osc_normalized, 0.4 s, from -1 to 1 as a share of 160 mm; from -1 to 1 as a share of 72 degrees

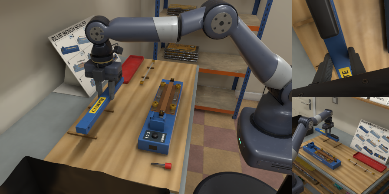R 664 172 1001, -1 0 -100, -100 0 1, 32. Base. Camera 381 759 1408, 20 -82 -54, -97 -25 2

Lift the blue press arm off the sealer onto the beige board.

[0.155, 0.114, -0.421, 0.000, 0.000, 0.000, 0.60, 0.000, 0.000, 0.000]
